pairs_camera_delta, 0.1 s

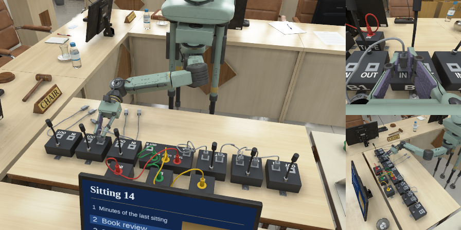R -292 73 1139, -19 80 -57, -98 -13 14, 17. Base. Camera 827, 1 -80 -60

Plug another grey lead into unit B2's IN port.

position x=+0 y=+9 z=+5 rotation rx=+1.0 ry=+0.1 rz=-0.1 grip=-17
